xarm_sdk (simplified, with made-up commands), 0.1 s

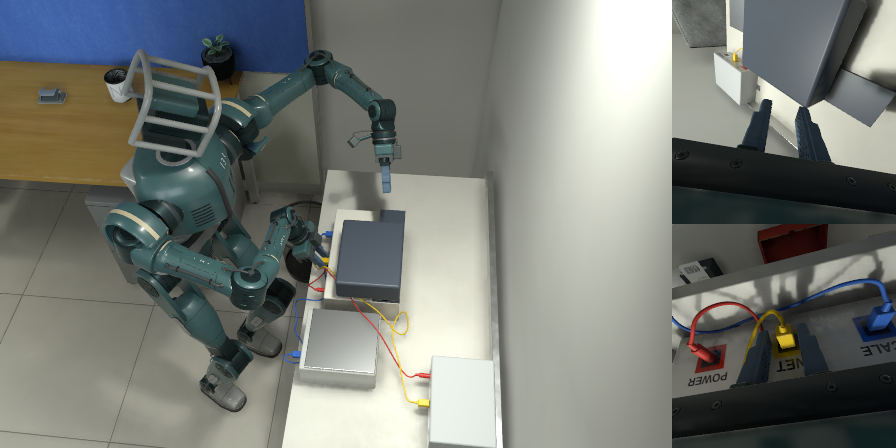R 359 124 55, 42 19 -89, -40 92 0, 30. L 489 279 288, 38 -57 -73, -27 68 -68, 28. Base. Camera 1010 -808 1680, -33 52 -79, 87 49 -4
right.set_servo_cartesian([359.3, 124.4, 55.4, 179.8, 27.7, -156.5])
right.set_gripper_position(229)
left.set_servo_cartesian([489.0, 279.1, 288.5, -137.0, 5.6, -152.8])
left.set_gripper_position(214)
base.move(0.0, 0.0, 0.0)

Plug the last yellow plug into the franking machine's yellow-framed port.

right.set_servo_cartesian([345.5, 117.8, 91.4, 179.9, 27.7, -156.5])
left.set_servo_cartesian([488.8, 279.1, 288.6, -137.0, 5.6, -152.8])
base.move(0.0, 0.1, 0.0)
